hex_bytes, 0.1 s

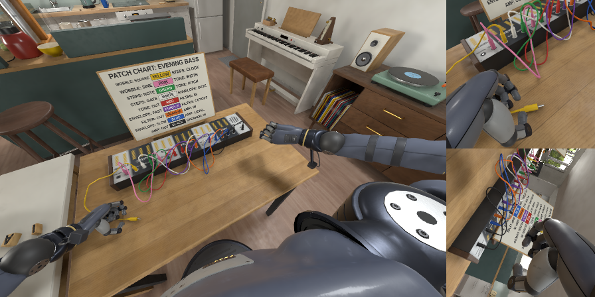R 189 432 447, -26 34 90, -96 -2 -27, 19, tips 17 23 107, 17 71 108, 6 43 75, -10 40 66, -22 39 59. L -349 572 135, 40 92 7, 18 -1 -98, 11, tips 17 -29 107, 18 -65 107, 6 -43 75, -10 -40 67, -21 -39 60. Base. Camera 605, 0 78 63, 100 0 0

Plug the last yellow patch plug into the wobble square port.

800800800800800800CBA80080080080080080080080080080080080080080080080F80E81A7D37FB887E3F800800800800800800800800800800800800800800800800800800
